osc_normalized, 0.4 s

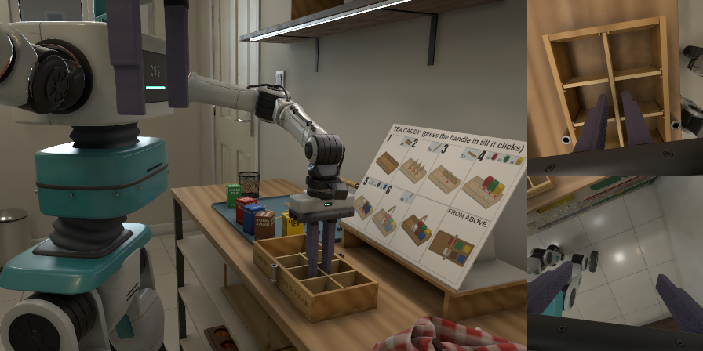R 288 -359 417, 0 0 -100, 0 -100 0, 128. L 481 21 51, 0 0 -100, -87 -49 0, 22. Base. Camera 454 -798 432, -11 97 -21, 99 11 1

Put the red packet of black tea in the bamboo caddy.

[0.000, 0.000, 0.000, 0.000, 0.000, 0.000, -1.00, 0.000, 0.001, 0.056, 0.000, 0.000, 0.000, 0.66, 0.000, 0.000, 0.000]
